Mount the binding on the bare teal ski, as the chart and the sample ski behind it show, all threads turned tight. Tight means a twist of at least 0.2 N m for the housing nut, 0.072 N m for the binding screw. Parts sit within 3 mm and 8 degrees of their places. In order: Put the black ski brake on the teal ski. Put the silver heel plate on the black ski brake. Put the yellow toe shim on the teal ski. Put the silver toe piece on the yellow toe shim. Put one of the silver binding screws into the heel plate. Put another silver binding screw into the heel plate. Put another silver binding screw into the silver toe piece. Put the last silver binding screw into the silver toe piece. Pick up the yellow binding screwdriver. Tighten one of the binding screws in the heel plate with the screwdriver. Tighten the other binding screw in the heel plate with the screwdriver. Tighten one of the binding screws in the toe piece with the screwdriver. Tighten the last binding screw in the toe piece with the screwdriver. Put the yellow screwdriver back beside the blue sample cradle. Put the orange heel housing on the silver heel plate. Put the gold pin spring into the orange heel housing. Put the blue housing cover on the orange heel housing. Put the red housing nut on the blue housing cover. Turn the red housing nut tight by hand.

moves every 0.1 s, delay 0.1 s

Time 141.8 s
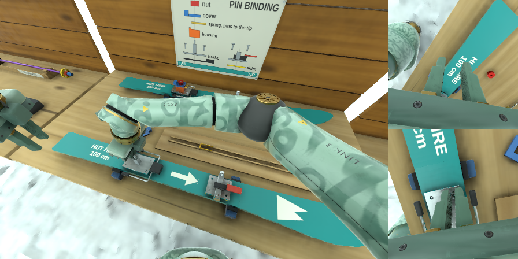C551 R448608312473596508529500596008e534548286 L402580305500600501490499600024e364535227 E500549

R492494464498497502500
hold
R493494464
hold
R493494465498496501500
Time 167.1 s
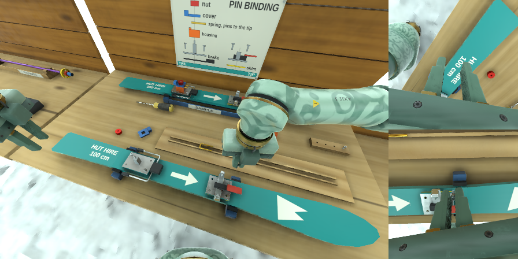C551 R523595294501600500598499481008e598542283 L402580305500600501490499600024e364535227 E500549

R459509472500510501500
R476515477500504500500
R489517481
R496511484500497501500
hold
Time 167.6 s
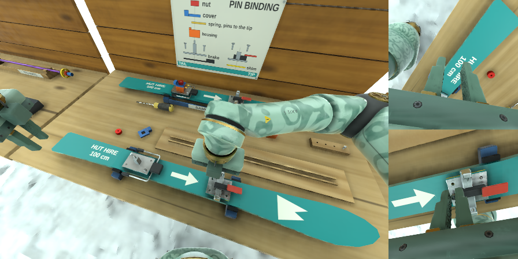C551 R515603292501600499596499471008e586549287 L402580305500600501490499600024e364535227 E500549

hold
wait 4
R497498484
hold
hold
hold
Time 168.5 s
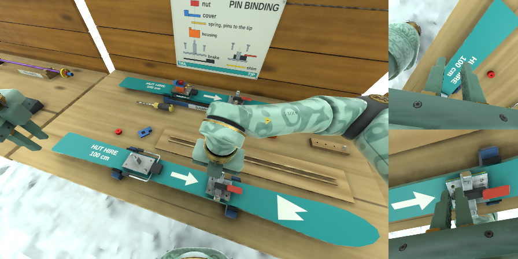C551 R515603292501600499596499471008e587549287 L402580305500600501490499600024e364535227 E500549

R497499484
R497500485501495501500
R497502485
R497503484
R496504483
R496504483
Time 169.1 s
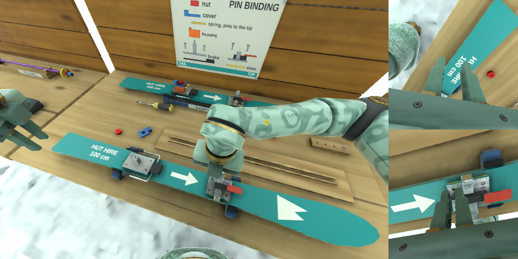C551 R515605293500600500596500471008e587550287 L402580305500600501490499600024e364535227 E500549

R496502482
R496502482
R496502483
R496503484
R496503484
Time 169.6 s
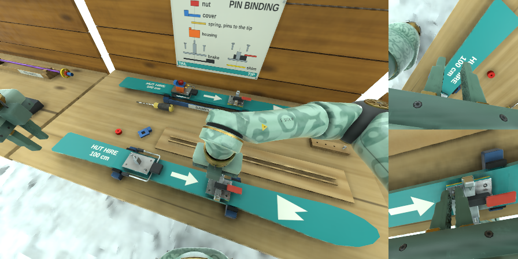C551 R515608293500600500596500471008e587552286 L402580305500600501490499600024e364535227 E500549

R496502483
R496502483
R496502483
R496497483
hold
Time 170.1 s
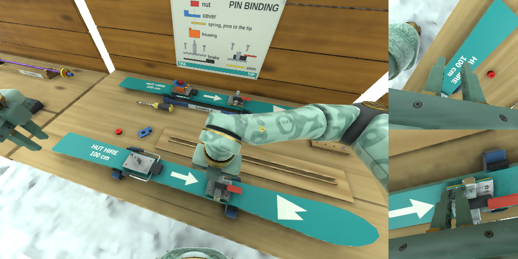C551 R515608293500600500596500471008e587552287 L402580305500600501490499600024e364535228 E500549

hold
hold
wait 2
R497498484
R497499483500495500500
R496499483500494500500
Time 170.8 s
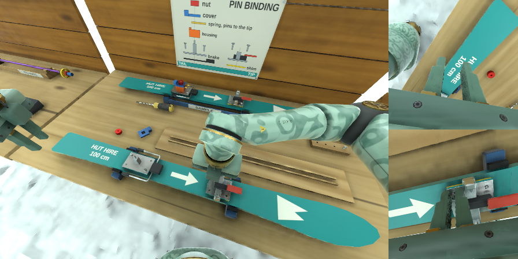C551 R515609293500600500596500471008e587552286 L402580305500600501490499600024e364535227 E500549

hold
hold
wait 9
R496499484
R496500484
R496501483
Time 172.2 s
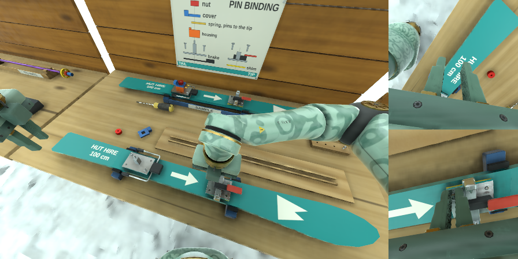C551 R515609293501600500596499472008e587553286 L402580305500600501490499600024e364535227 E500549

hold
hold
R496498484
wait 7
R496498484500495501510
R496498484500495501504
R497498483500496500500
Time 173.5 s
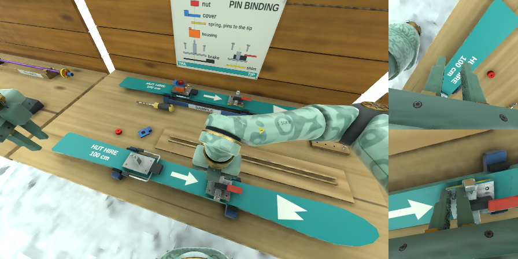C551 R515610293500600500596500473017e587553286 L402580305500600501490499600024e364535227 E500549

hold
hold
hold
hold
R496486483
R498476483
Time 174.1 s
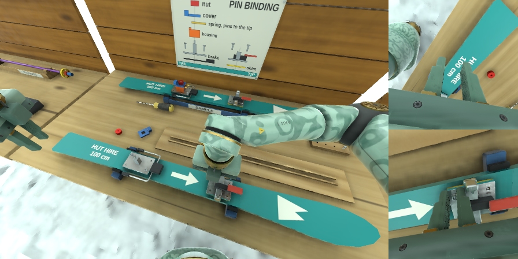C551 R515609293501600500596499472012e587552287 L402580305500600501490499600024e364535227 E500549

R509474485500495501500
R523478488
R538487490500494501500
R549497492500492501508
R553502492
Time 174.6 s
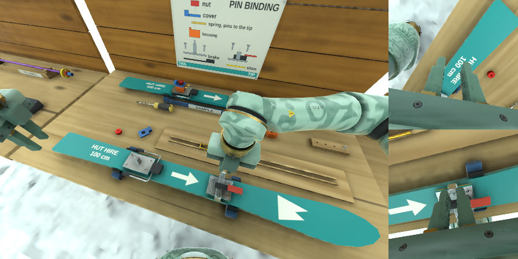C551 R533600298500600500596500473012e605545279 L402580305500600501490499600024e364535227 E500549

R552504491
R550505492500492500500
R548505493499491500500
R547505493500491501500
R545505494
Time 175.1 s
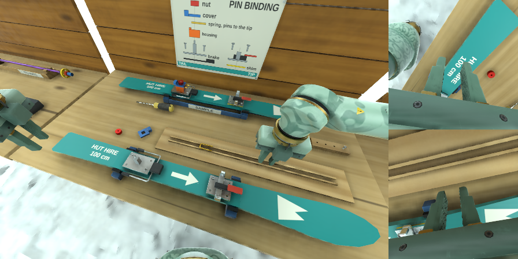C551 R562603305500600499596500473020e629542255 L402580305500600501490499600024e364535227 E500549

R544505495
R542505497500491501500
R540506499
R541506499
R542506499500492501500
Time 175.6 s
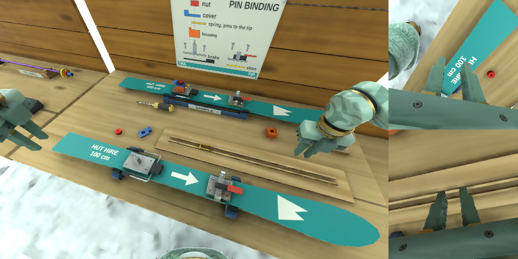C551 R596607313500600500596500473020e637540238 L402580305500600501490499600024e364535227 E500549

R541506500
R540506501
R539506501
R536506500500492502500
R531505499
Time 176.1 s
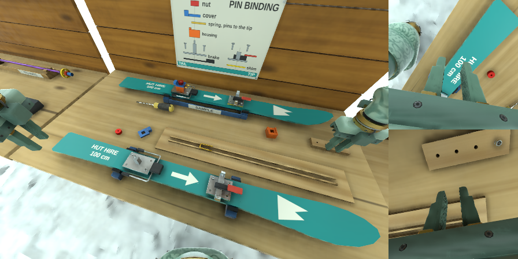C551 R629611321500600499596500473020e637540237 L402580305500600501490499600024e364535227 E500549

R518503495501491502500
R503502492
R489500489500490501500
hold
hold
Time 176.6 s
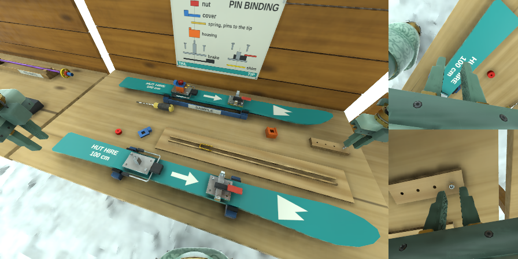C551 R644613325500600499596500473020e635541241 L402579305500600501490499600024e364535227 E500549

hold
hold
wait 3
R476498484
hold
hold
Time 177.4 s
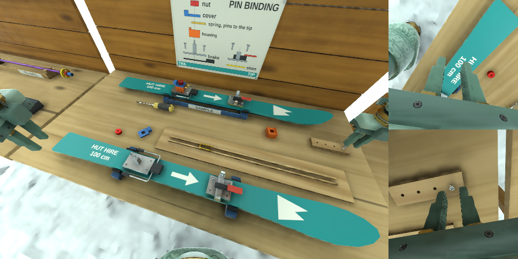C551 R644613326500600499596500472020e635541241 L402580305500600501490499600024e364535227 E500549

hold
R474505483
R473511483
R474511483501489503500
R475507483
R475502484
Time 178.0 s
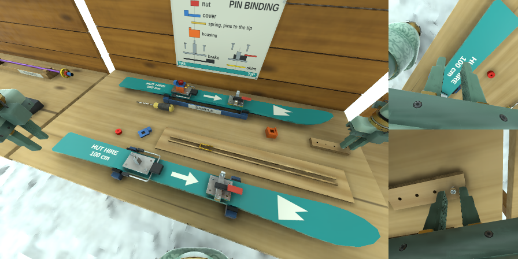C551 R644618325500600500596500472020e635543241 L402580305500600501490499600024e364535227 E500549

R474499484
hold
R475497484500490503480
hold
hold
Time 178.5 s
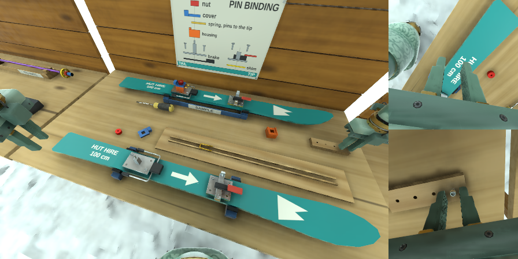C551 R644619325500600500596500472008e635543241 L402580305500600501490499600024e364535227 E500549

R474498484
hold
hold
R474485483
R470474482500490502500
R453476477
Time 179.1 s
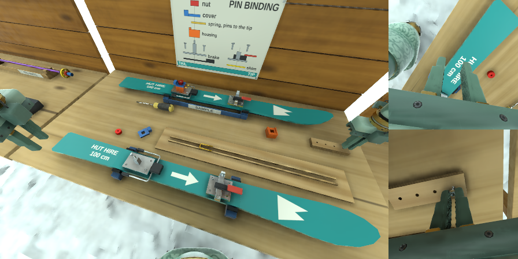C551 R643613325500600500596500471008e636541240 L402580305500600501490499600024e364535227 E500549

R434484472500491502500
R425489468
R421490467
R419491466e485505541
R420491465500490502500
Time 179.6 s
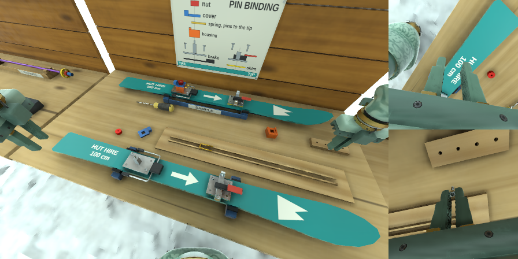C551 R614607317500600500596500471008e637539235 L402580305500600501490499600024e364535227 E500549

R419490464
R419490462
R421490460
R423490458
R425490457
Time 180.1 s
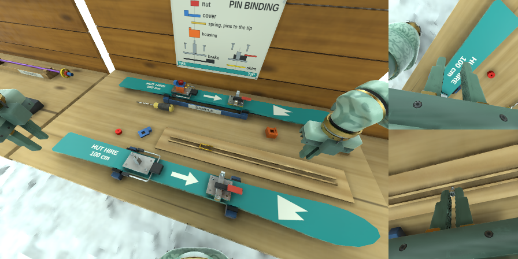C551 R579602305501600501596500472008e635540242 L402580305500600501490499600024e364535227 E500549

R427490455
R430491454499491501500
R432491453
R433490453500492501500
R436490453500493501500e448507557
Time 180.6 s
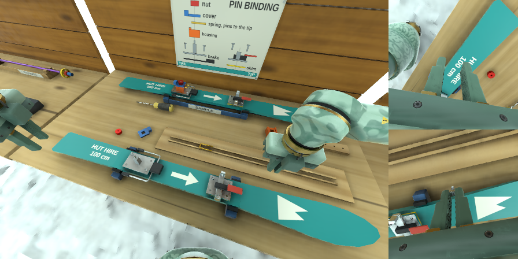C551 R548598291501600501596499472008e622543264 L402580305500600501490499600024e364535227 E500549

R438491454500494501500
R440492456500496501500
R450499461499497501500
R463507469
R479515477499498500500
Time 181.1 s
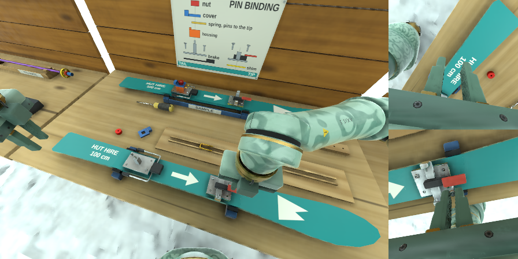C551 R526597280501600501596500473008e595547284 L402580305500600501490499600024e364535227 E500549

R491518483
R497512486
hold
hold
hold
hold
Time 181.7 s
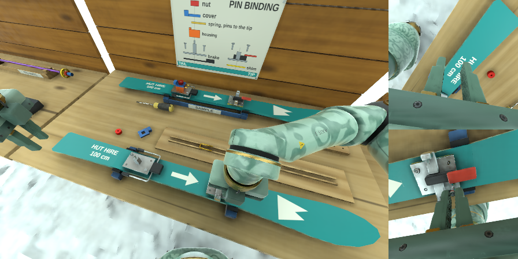C551 R524602279501600500596499472008e593550284 L402580305500600501490499600024e364535227 E500549

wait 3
R498500486
R499502486500499500500
R499504487500500500500
R498505487
R497505487
R497504486
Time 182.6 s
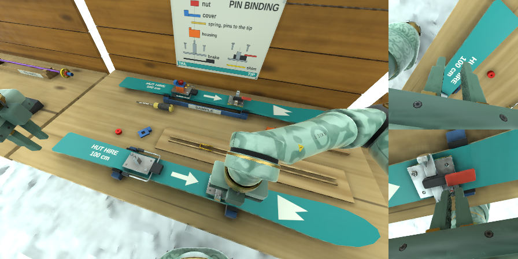C551 R524605279500600500595500470008e594552284 L402580305500600501490499600024e364535227 E500549

R497503486
R497503486
R497504487
R497505487
R497504487
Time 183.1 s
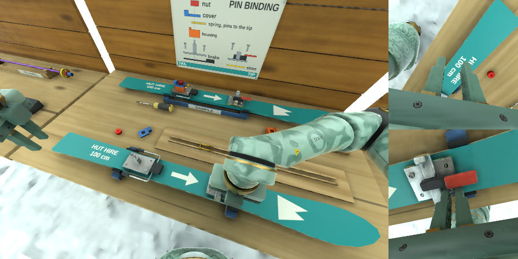C551 R524608279500600500595499470008e594554283 L402580305500600501490499600024e364535227 E500549

R497504487
R497504488
R497503488
hold
hold
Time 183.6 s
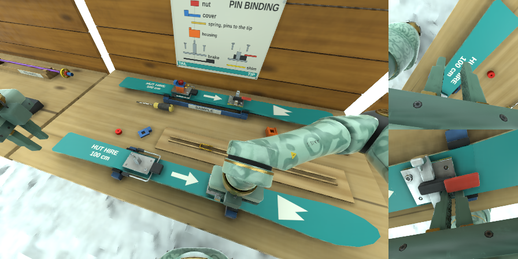C551 R524610279500600500595500470008e594555283 L402580305500600501490499600024e364535227 E500549

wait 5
R497499487500497500510
R497499487500497500504
hold
hold
hold
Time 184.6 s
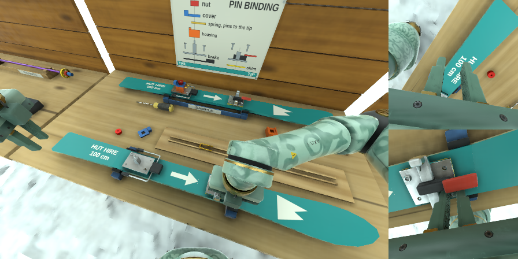C551 R524610279500600500595500470012e594555283 L402580305500600501490499600024e364535227 E500549

hold
R498488487
R499477487
R504472490
R512473495
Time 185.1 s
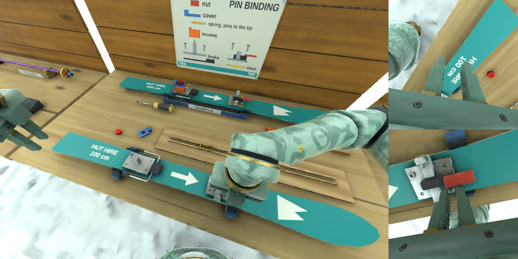C551 R526602280500600500596500470012e596550283 L402580305500600501490499600024e364535227 E500549

R525478502500496501500
R537483507500494501500
R543485508501493500500
R543485507501493500500
R542485504500492500500
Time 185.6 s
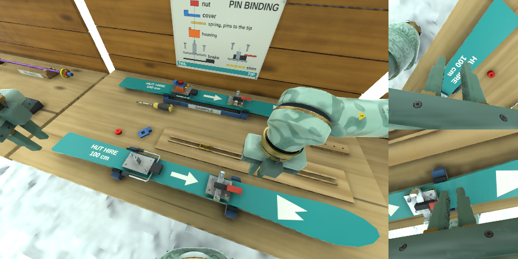C551 R547593293500600500596500470012e619540268 L402579305500600501490499600024e364535227 E500549

R543485502
R543485498
R543485494
R544486491
R543486489
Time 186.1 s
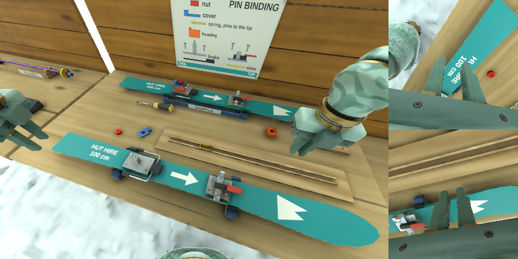C551 R579583303499600500595501470012e634534244 L402580305500600501490499600024e364535227 E500549

R540486487
R535488486
R525491486
R513495486500493498500
R501498486
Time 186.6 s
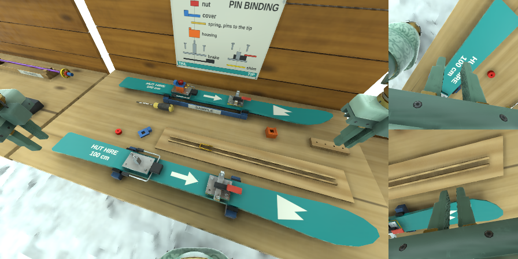C551 R598578304499600501596501471012e639533229 L402579305500600501490499600024e364535227 E500549

hold
hold
hold
B500504500
B501516501
B502529501
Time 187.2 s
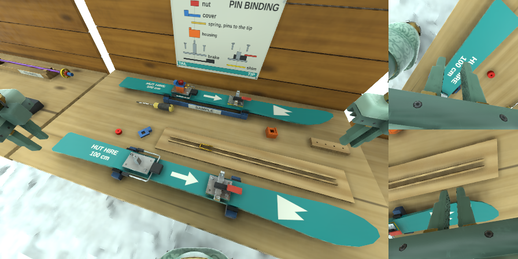C551 R599578304500600500595500470012e637533229 L401579305500600501490499600024e362535227 E500549

R484499484 B502536501
R486498478 L504499479 B502532502
R491499473 L507496474 B501520502
R494502473 L510496474
R494504474 L509497475
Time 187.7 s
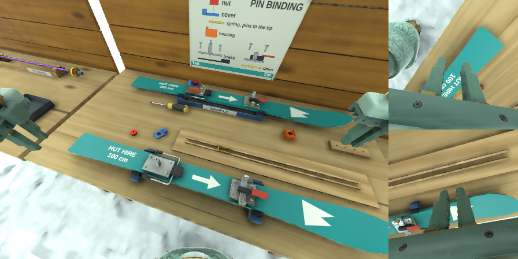C551 R599577303500600500595500469012e640533225 L402580304501600501490499599024e365535224 E500549

R491503474 L506498475
R488501474 L503499475
R488500475500491499500 L502499476501507503500
R491501475 L504498476
hold
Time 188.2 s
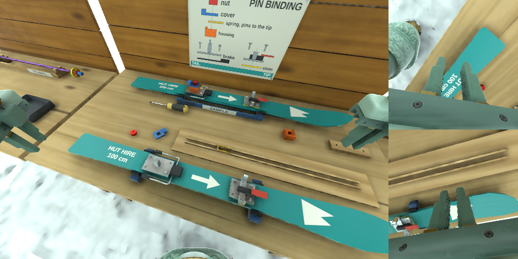C551 R599577301500600500595500470012e640533224 L402579303500600501490499599024e364535223 E500549

hold
R489501476 L504499477
hold
R491501477 B501504500
R491501477 B504516500
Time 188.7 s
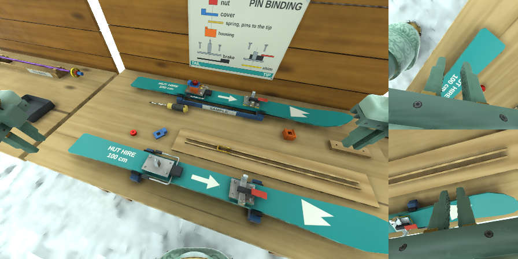C551 R599577301500600500595500470012e639533224 L402579302500600501490499599024e363535223 E500549

B507530499
B509536499
B508532500
B503517500
R494504487 L510499488
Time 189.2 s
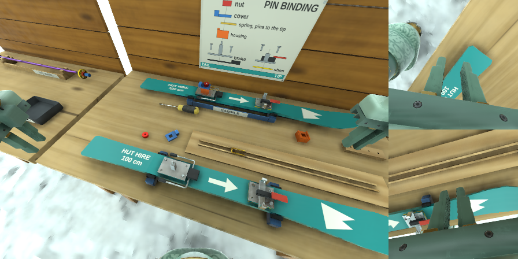C550 R600577302501600501596500471012e639534228 L402579303500600502491498600024e364535230 E500549

R492506507 L512503508
R495507537497499500500 L505509538497501499500
R513515547496506502500 L505512548496496498500
R525509525499509503500 L505500525498493500500
hold
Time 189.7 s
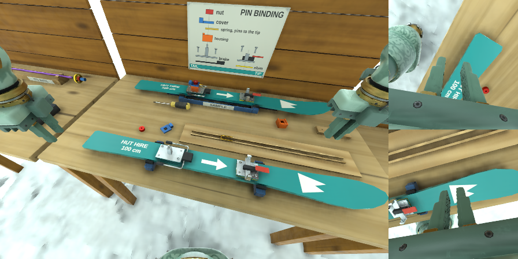C548 R597581318498600500596502472012e626534260 L401578319498600501493499600024e358539254 E500549

R468490504 L464519503
hold
hold
R523512504499500503500 L523493504499500503500 B499499499
hold
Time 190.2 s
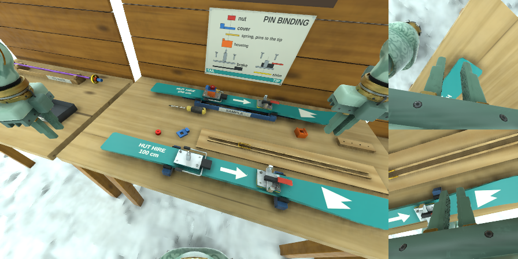C549 R599581319499600498596500471012e634534253 L402582320499600499490501599024e367539252 E500549

hold
hold
R499488466504500500500
hold
hold
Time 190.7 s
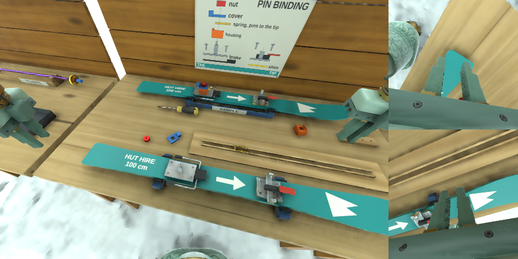C550 R600577309500600501594501466012e638533238 L399580309500600500485500599024e364537238 E500549

R495507519
hold
hold
hold
hold
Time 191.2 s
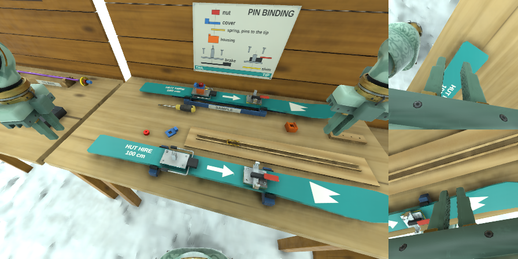C549 R598580320499600499596500471012e634534256 L401581320499600499490501599024e366539254 E500549

hold
hold
hold
L497503504500500500500
hold
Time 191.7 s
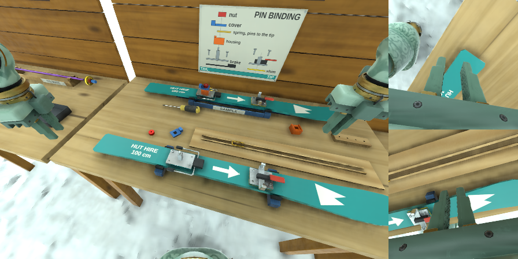C548 R598579321500600499596500471012e634534258 L401582321500600499490501599024e367539257 E500549

hold
L503498499
hold
L499500500
hold
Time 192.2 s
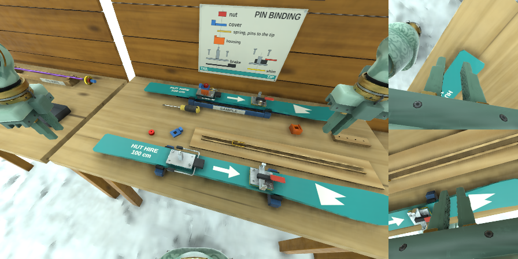C548 R598579321500600500596500471012e635534259 L401582321500600500490500599024e368539257 E500549

hold
hold
hold
hold
B501500501
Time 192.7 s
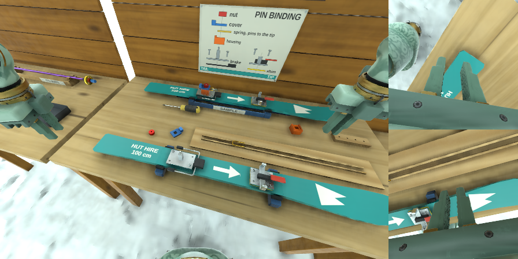C548 R598579321500600500596500471012e635534259 L401581321500600500490500599024e368539257 E500549

B505502502
B511504504
B516506507
B520508509
B521508508
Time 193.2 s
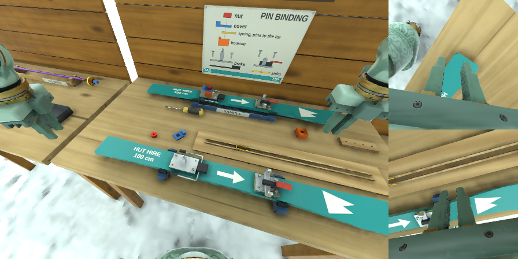C548 R598579321500600500596500471012e636534257 L401581321500600500490500599024e368539256 E500549

B518507507
B514505505
B508503503
hold
hold
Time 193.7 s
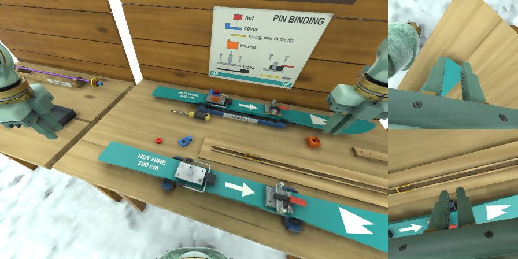C548 R598579321500600500596500471012e635534259 L401582321500600500490500599024e368539257 E500549

hold
hold
R498501502500500500496
R487504508502498500500
R474507515504496500500
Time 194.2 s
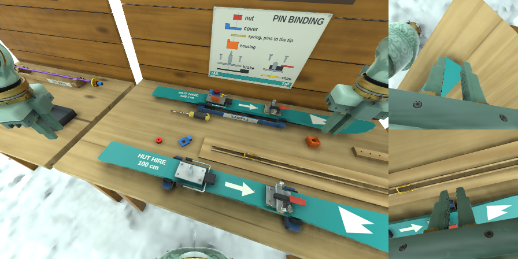C548 R596579322500600501596500472012e634534261 L401581321500600500490500599024e367539257 E500549

R461511524505494499500
R453515530506493499500
R450516533507493500500
R449515533508493500500
R448515532508492500500
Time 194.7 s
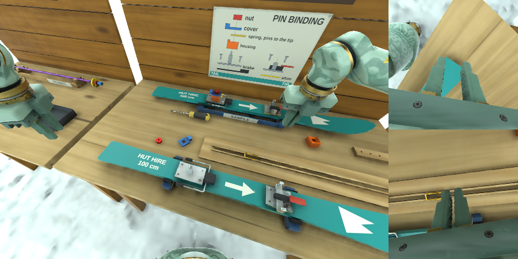C548 R571587338501599512599501484006e622538281 L401581321500600500490500599024e368539257 E500549

R448516533507492500500
R448516533507492500500
R448516533508492500500
R448516533508493500500
R448515533508493500500
